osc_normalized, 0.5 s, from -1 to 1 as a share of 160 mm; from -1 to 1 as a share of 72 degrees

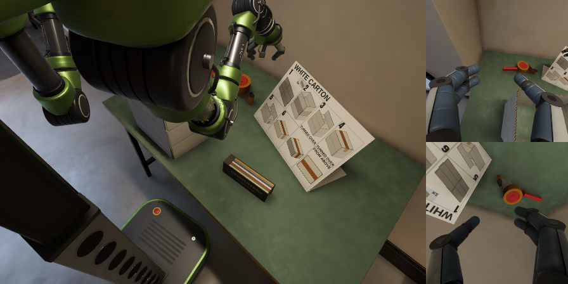R 684 -124 313, 36 15 -92, -36 93 0, 60, tips 0 -39 145, 12 38 147, -12 38 146. L 463 317 443, 86 -11 -50, -13 -99 0, 60, tips 0 39 146, 12 -38 147, -12 -38 147. Base. Camera -73 -411 855, 48 33 -81, 57 -82 0

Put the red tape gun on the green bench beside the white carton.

[-0.002, 0.001, 0.001, 0.000, 0.000, 0.000, 0.04, 0.000, 0.000, 0.000, 0.000, 0.000, 0.000, 0.000, 0.000, 0.000, -0.003, 0.002, 0.000, 0.000, 0.000, 0.000, 0.05, 0.000, 0.000, 0.000, 0.000, 0.000, 0.000, 0.000, 0.000, 0.000, 0.107, -0.144, 0.027]
